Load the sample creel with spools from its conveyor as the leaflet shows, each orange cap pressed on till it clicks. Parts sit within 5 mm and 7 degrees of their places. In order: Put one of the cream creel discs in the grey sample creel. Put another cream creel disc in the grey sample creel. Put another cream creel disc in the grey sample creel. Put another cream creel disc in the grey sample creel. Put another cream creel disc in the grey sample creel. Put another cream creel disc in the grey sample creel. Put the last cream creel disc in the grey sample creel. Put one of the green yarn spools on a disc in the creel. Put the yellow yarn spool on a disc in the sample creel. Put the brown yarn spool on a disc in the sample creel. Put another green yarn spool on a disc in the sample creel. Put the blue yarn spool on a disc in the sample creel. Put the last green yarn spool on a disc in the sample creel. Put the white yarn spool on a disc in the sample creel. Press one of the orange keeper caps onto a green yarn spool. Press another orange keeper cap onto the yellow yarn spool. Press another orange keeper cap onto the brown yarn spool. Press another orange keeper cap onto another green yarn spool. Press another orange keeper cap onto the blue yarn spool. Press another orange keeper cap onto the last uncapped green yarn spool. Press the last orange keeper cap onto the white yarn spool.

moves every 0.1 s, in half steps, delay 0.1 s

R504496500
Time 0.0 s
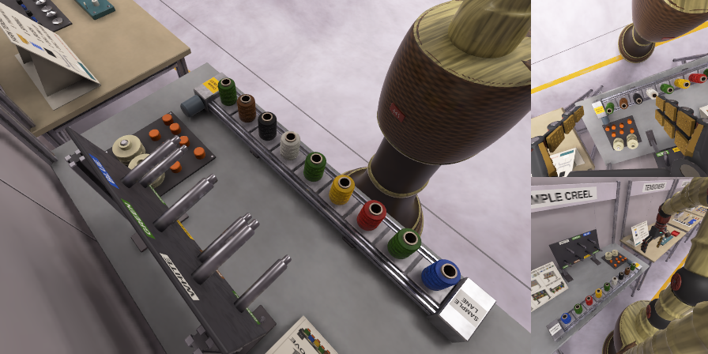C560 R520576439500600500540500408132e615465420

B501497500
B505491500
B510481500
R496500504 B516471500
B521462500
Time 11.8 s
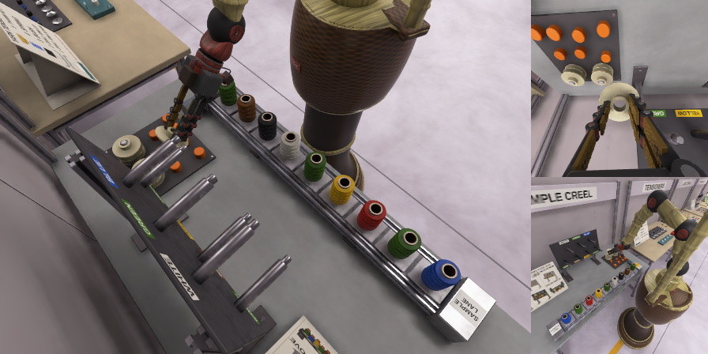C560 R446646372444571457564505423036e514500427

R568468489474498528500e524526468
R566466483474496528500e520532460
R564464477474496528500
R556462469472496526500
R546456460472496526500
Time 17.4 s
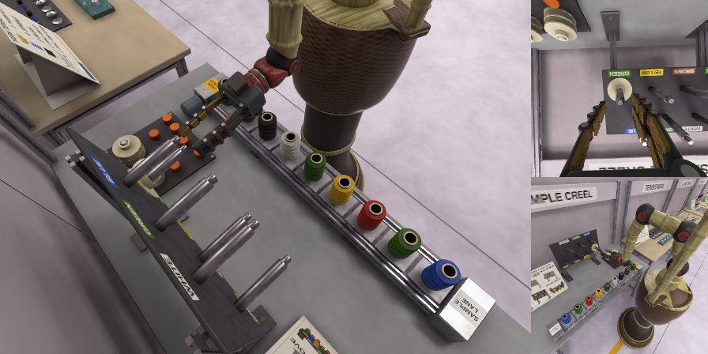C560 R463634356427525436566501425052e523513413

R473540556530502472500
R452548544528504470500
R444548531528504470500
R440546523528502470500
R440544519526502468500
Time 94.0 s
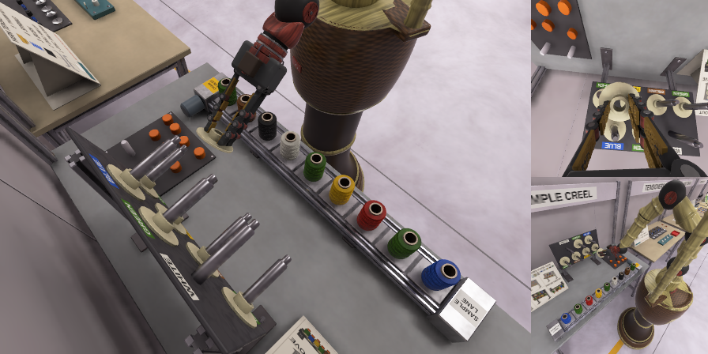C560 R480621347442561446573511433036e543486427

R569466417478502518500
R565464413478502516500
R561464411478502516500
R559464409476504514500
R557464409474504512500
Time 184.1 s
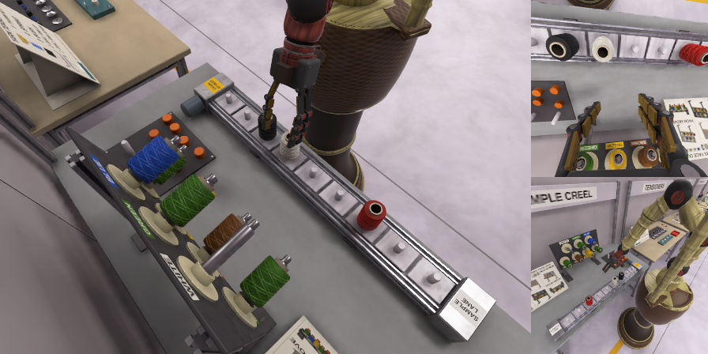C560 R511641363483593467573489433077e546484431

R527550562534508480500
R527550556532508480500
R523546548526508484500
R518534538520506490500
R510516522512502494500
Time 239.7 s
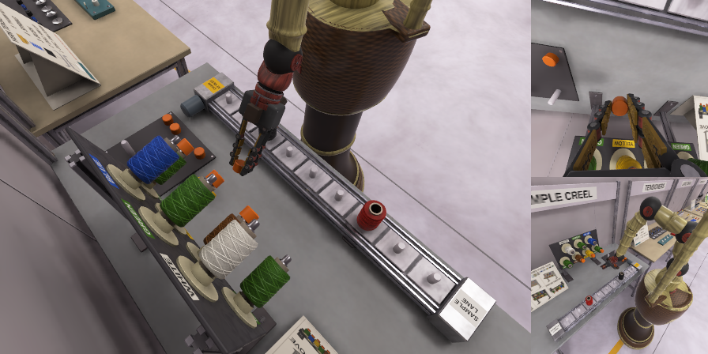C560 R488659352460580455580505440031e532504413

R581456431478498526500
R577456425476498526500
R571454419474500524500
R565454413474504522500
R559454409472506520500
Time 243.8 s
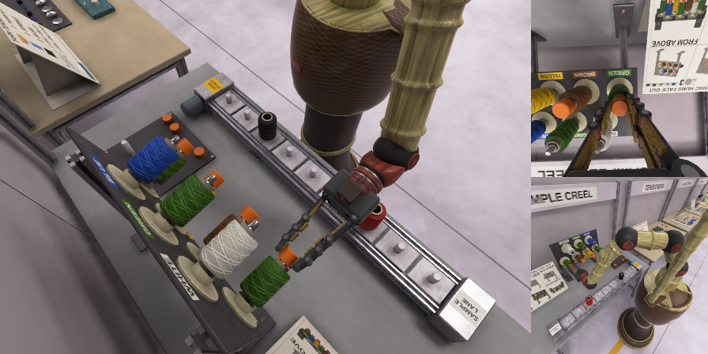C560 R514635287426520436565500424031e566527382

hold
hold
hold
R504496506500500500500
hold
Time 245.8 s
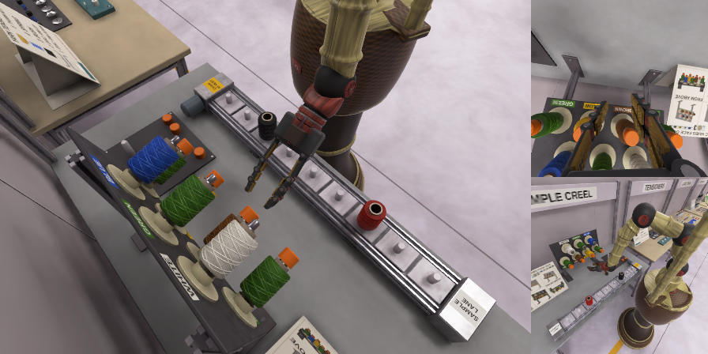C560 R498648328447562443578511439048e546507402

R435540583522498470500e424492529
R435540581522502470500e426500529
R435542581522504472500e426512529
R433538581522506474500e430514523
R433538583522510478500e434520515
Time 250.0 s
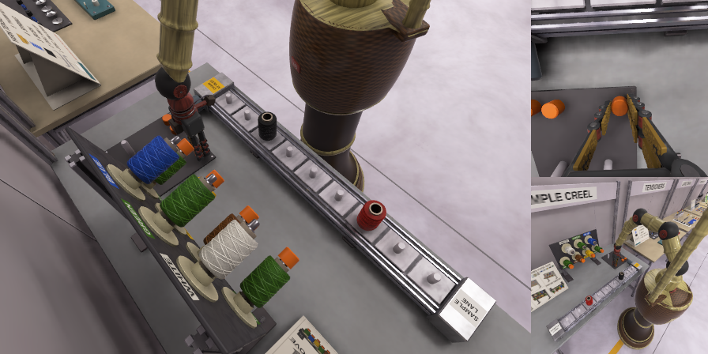C560 R447692388500600500565500424031e489530418

R500474502
R500490502500500500500
hold
R500496502
hold
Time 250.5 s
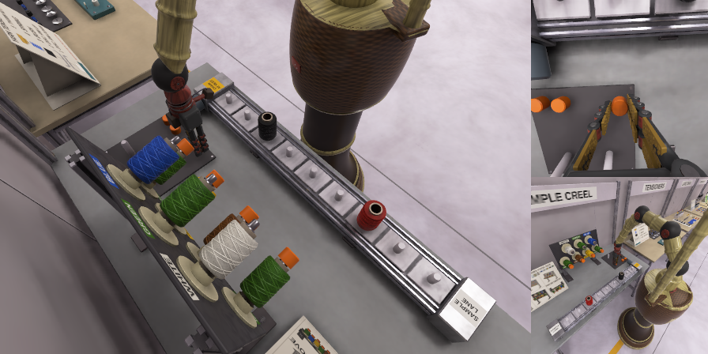C560 R447687388500600500565500424031e491527419

hold
R506472498494500508500
R510448494488500518500
R520424486482498526500
R528416482480496528500
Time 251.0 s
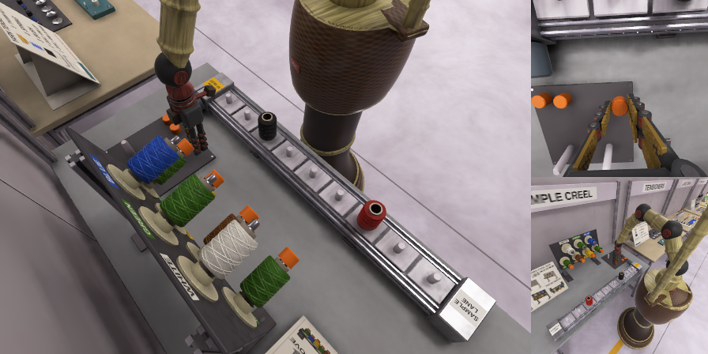C560 R447682387494600496565501424031e494521420

R530412474478496528500
R528414472476496528500
R528416470476496528500
R528416466476494528500
R530416462476496528500
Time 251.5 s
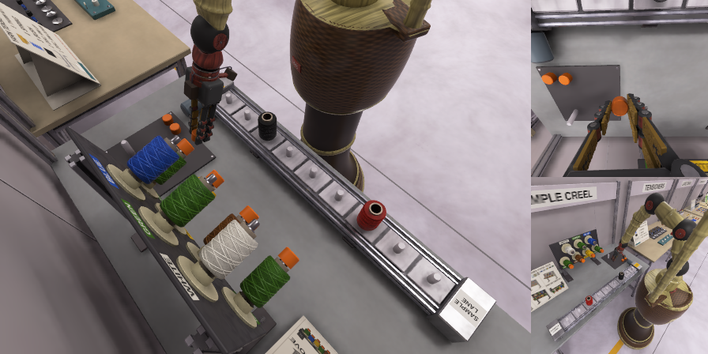C560 R454661381470592476567503426031e511503427

R532416462476496528500
R532418462478498530500
R530418460478498530500
R528420458476498530500
R526420456474498530500
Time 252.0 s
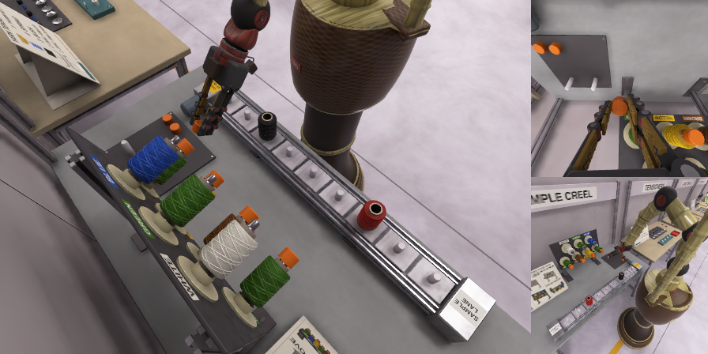C560 R462640371449575458568506427031e527493431

R524420452474500530500
R525422450474500528500
R523424446472500526500
R523426444472500526500
R519428438470500526500
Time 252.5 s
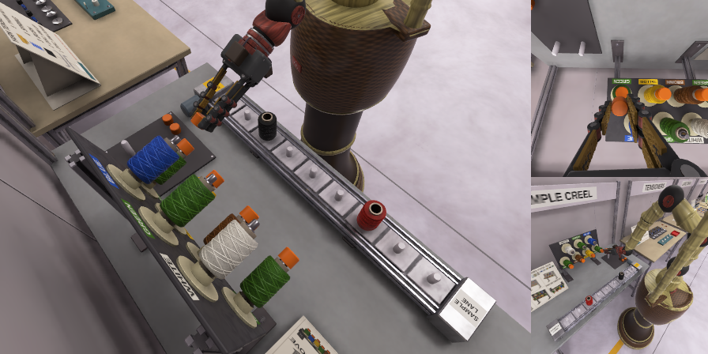C560 R468621359433549444567506426031e538490431

R515432438470500524500
R511448444474500520500
R506460456480500514500
R504478476488498508500
hold
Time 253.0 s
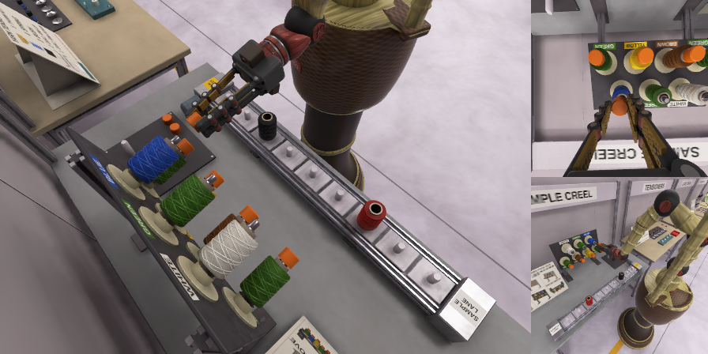C560 R472607344426523437565501424031e542494425

hold
R500496504
hold
hold
Re492500480
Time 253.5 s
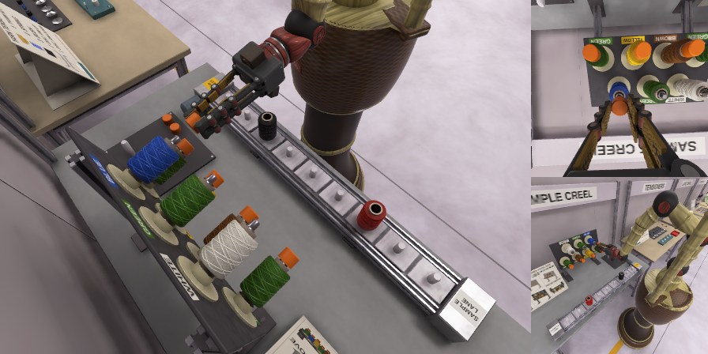C560 R472606343426521435566500425031e542495425

R500498502
hold
hold
hold
R488498494
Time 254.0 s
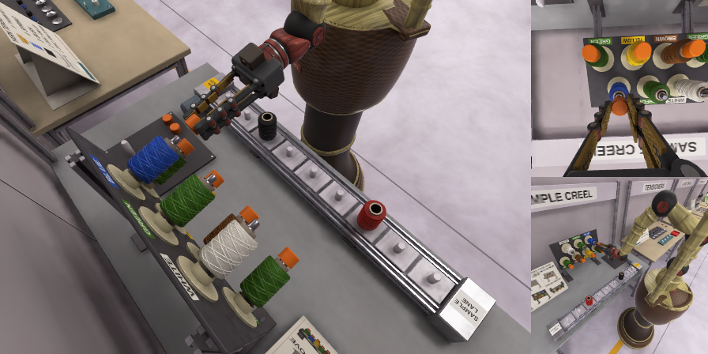C560 R471606343426521435566500425031e541495423

R474502484
R470504480
R478502484
R486500490
R488498492
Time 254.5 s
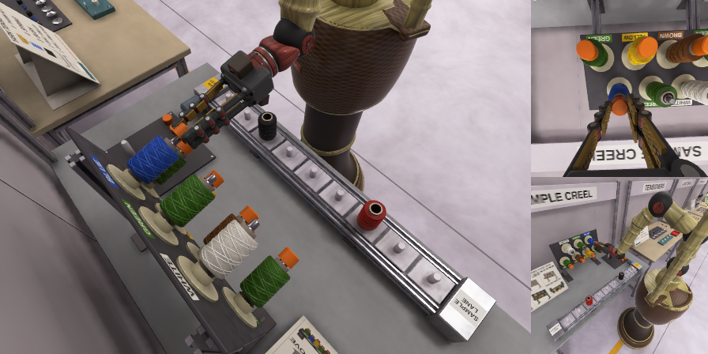C560 R466607338426521435566500425031e538497421

R488498492
R484500490
R484502488
R482502488
R482500486
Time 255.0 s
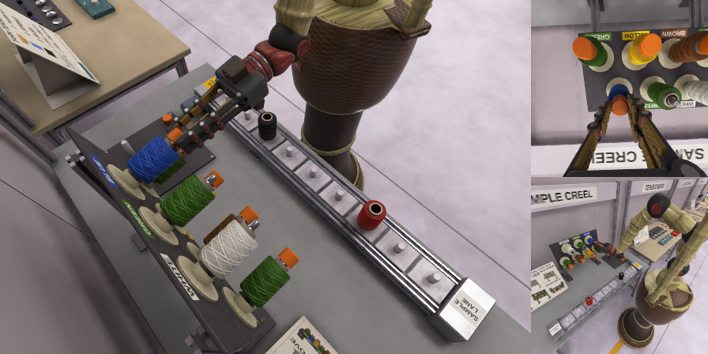C560 R463608336426521436566500425032e536499419

R484500488
R494498496
R504494506
R506494508
hold
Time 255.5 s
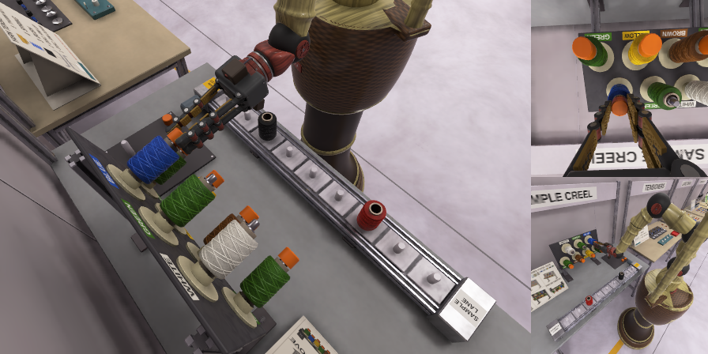C560 R463608336426521436566500425031e536499419

hold
hold
hold
R504494508500500502516
hold
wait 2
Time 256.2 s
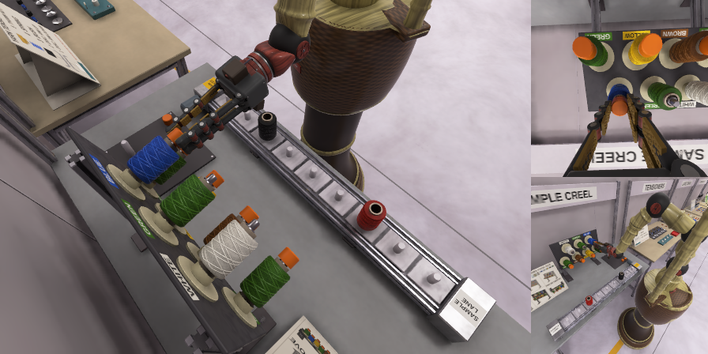C560 R463608336426520436566501424031e537498420

hold
R502498502
hold
hold
R512494512
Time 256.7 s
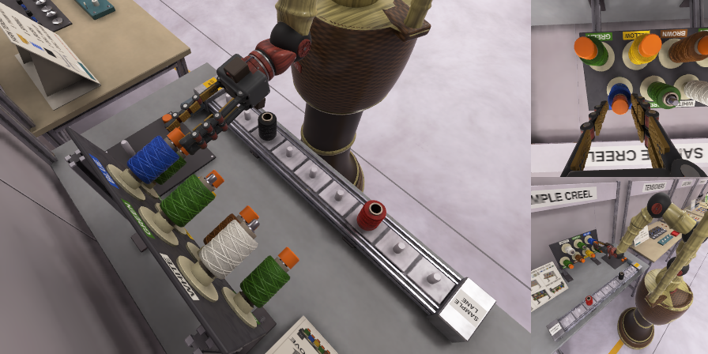C560 R464608337426520436566501425048e537498420

R534486532
R541494554508498498500
R527512568522496496500
R503532572532496494500
R483546570536496494500
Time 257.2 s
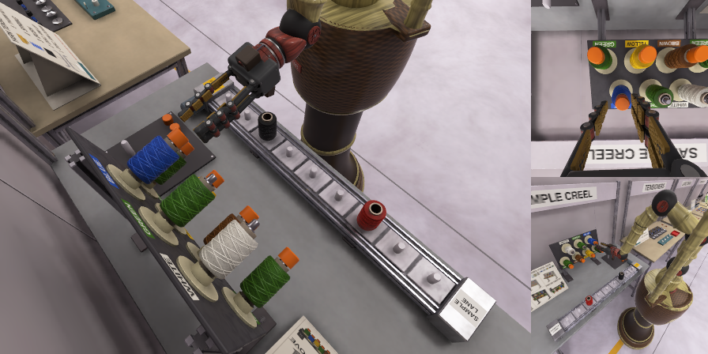C560 R470608346427525436567505426048e540494425

R475556568538496492500
R473558568538494490500
R473556570538494488500
R471558570536494488500
R469560570536494488500
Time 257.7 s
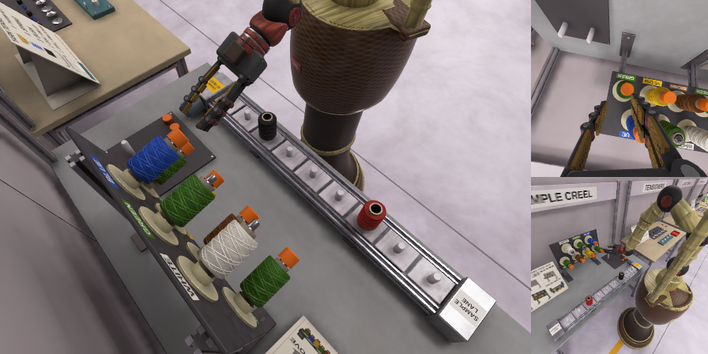C560 R464622362433550445571523434048e535491431

R467562570534492486500
R463562570534492482500
R461562570532492480500
R461564568532492480500
R461566568530490478500
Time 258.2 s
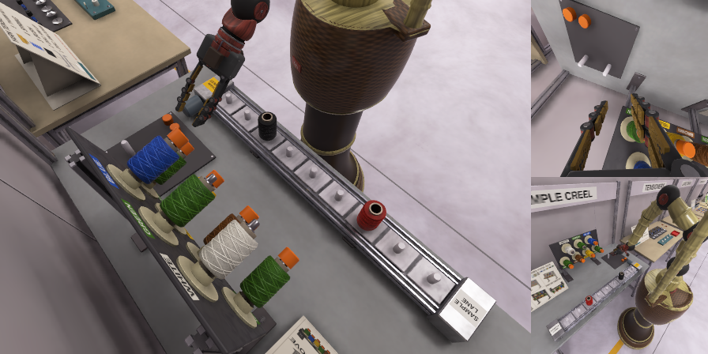C560 R455639379445573459579531448048e524492434

R459566568530490478500
R457568570530492478500
R455568568530492478500
R453570566528490476500
R451570561526490474500
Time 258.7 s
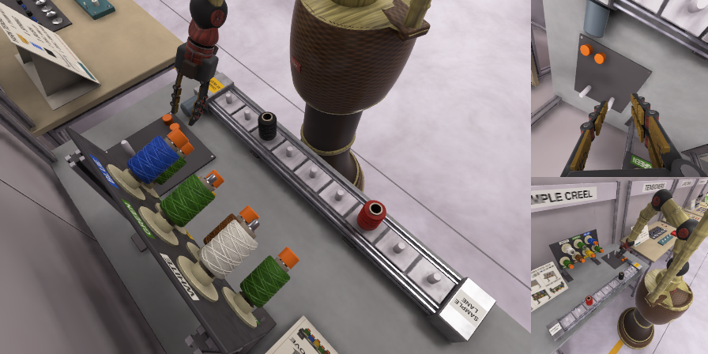C560 R444658396463590477589527463048e507500435

R449570561524488472500
R445570559520488472500
R443570553518486472500
R450564543516486474500
R458550528512488478500
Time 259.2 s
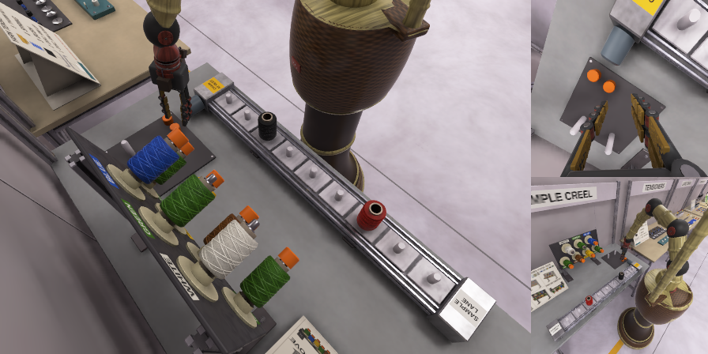C560 R430677410489599494597510478048e487517436

R474530516508492486500
R490510508
R500498502
hold
hold
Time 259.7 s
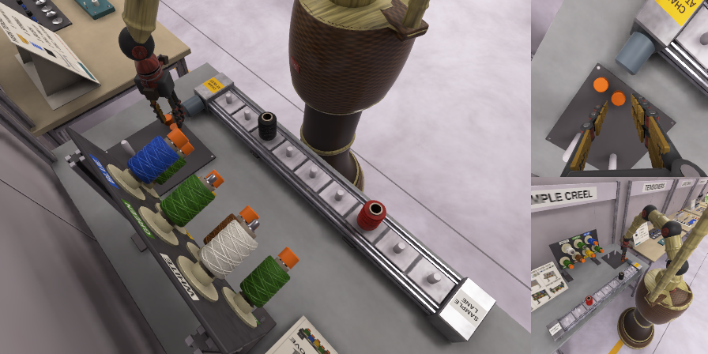C560 R424685414500600500599500484048e479527436

R496516504
R494534506
R498542508
R498534504
R502528504
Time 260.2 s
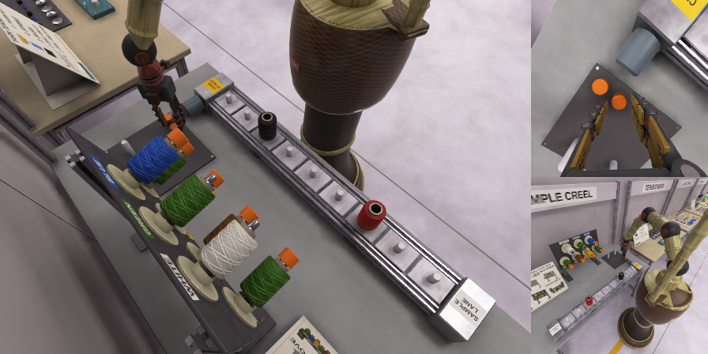C560 R423690414500600500599500484048e476532436

R504524502
R502512502
hold
hold
R502496502500500500470
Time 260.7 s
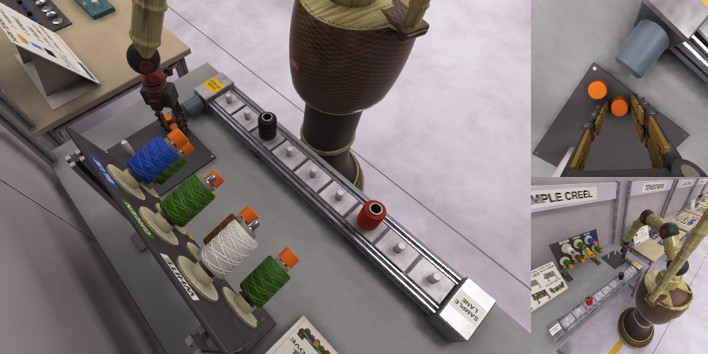C560 R423696415500600500599500484048e475537435

hold
hold
hold
hold
hold
hold
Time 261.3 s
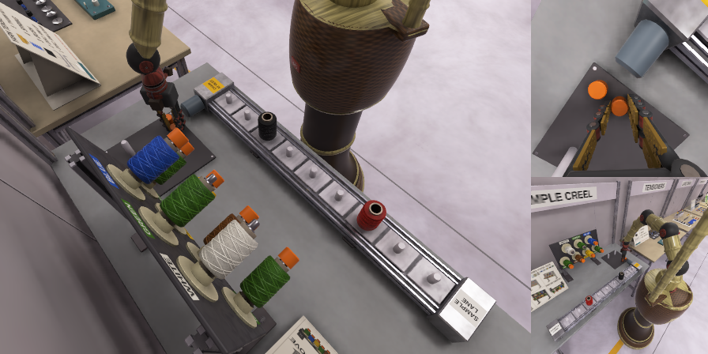C560 R423696415500600500599500484033e475537435

hold
R500494502
R500480502
R502462502
R502454502
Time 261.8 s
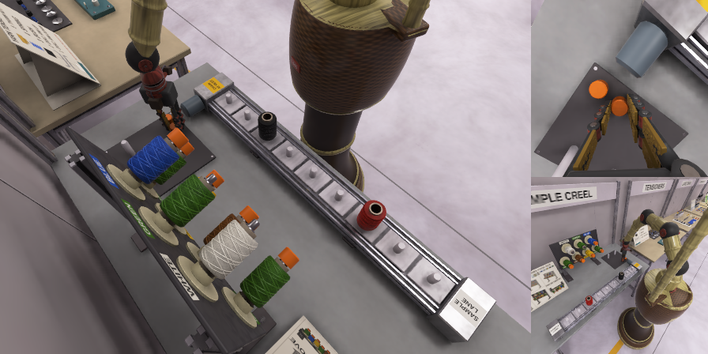C560 R423694415500600500599500484032e475536435

R502458502
R502474502
hold
hold
hold
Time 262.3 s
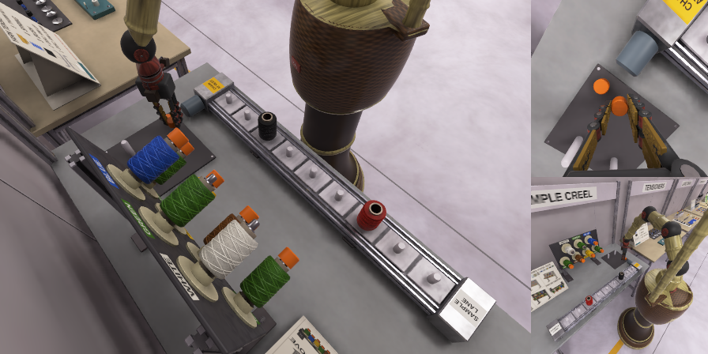C560 R423687415500600500599500484032e477530436

hold
R518470492496504508500
R534446480492508518500
R554426465488510524500
R570426455486510524500
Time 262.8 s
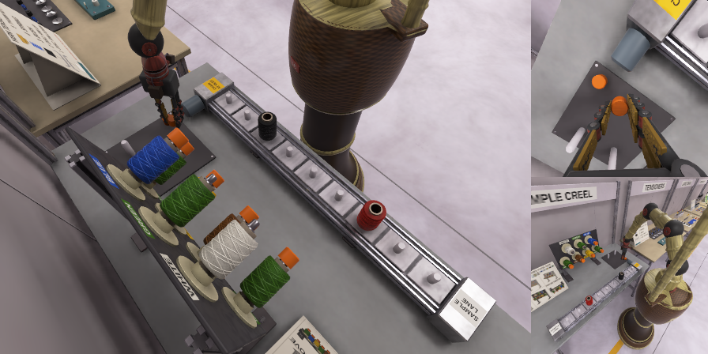C560 R427681412492600497598507481032e482524436

R575426445482510524500
R573430443480510524500
R571432441478508524500
R571434437476506522500
R571434433474506520500
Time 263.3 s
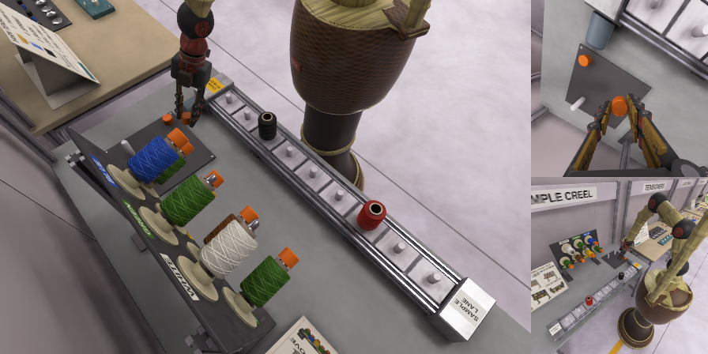C560 R445663397469593482592525470032e502504433

R573432427474504520500
R571432427474504520500
R567432425474506520500
R563434425472508520500
R561434425472508520500
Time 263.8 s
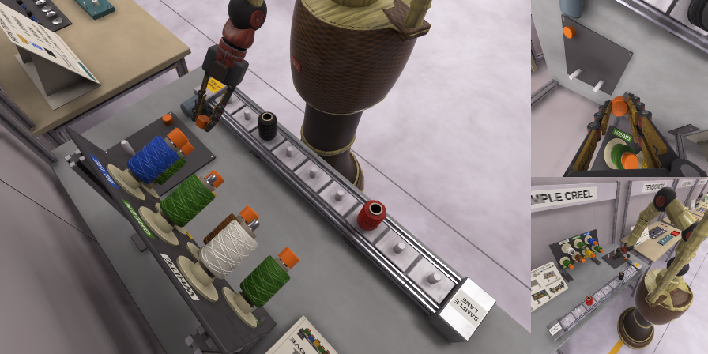C560 R463646379452580465585533458032e523495432

R559434423470506520500
R555432419468506518500
R553434417466508516500
R549432415464508514500
R545434414462508512500
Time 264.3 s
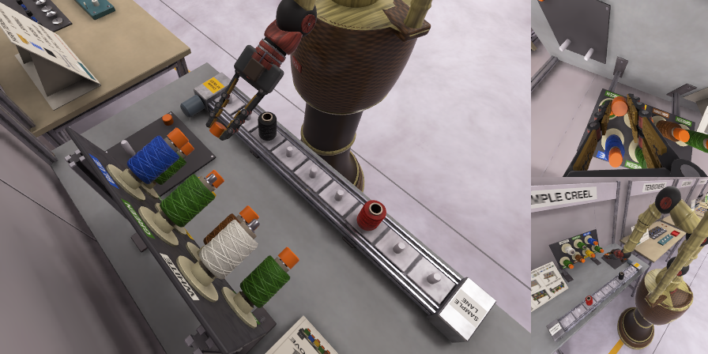C560 R477630358437560450576532443032e539491427

R541434412460508510500
R537436412460506508500
R531436414460506508500
R527438416460508506500
R523442418462508504500
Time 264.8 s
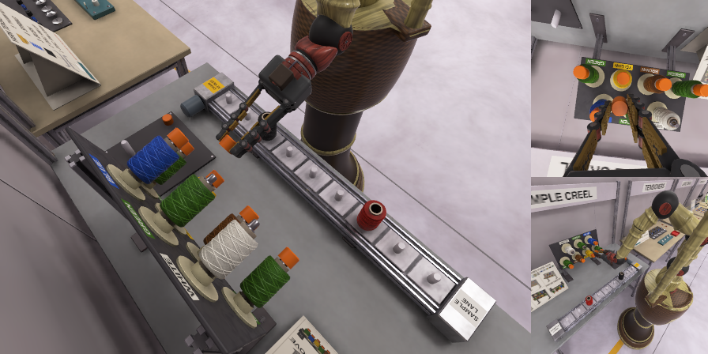C560 R487614336429535439569515429032e549494421

R517452430466506502500
R511462448474504502500
R506478476486502502500
R502486494494500502500
hold
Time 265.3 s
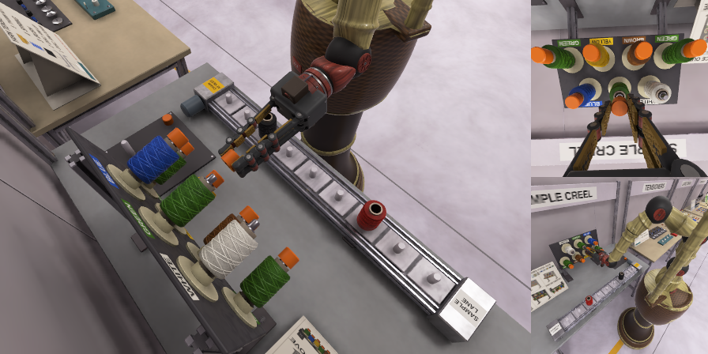C560 R490606322426521436565500424032e553498414

hold
R502498504
hold
hold
hold
